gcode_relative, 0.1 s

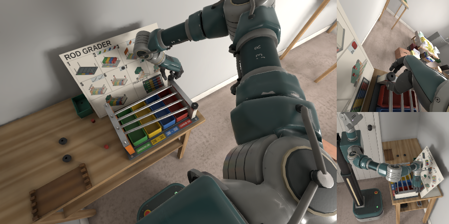R 539 -320 111, 0 0 -100, -25 -97 0, 34, tips 15 23 124, 24 71 125, 6 72 126, -10 40 65, -21 39 59. Base. Head -32 59. Camera 112 -40 628, 44 -27 -86, -53 -85 0

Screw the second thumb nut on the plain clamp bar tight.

G91 G1 X-0.9 Y-0.1 Z0.1 A0.0 B0.0 C6.2 S20.7
M100 (thumb) -0.1 5.6 0.5
M100 (index) 0.0 -5.1 0.0
M100 (middle) 0.0 -4.7 0.0
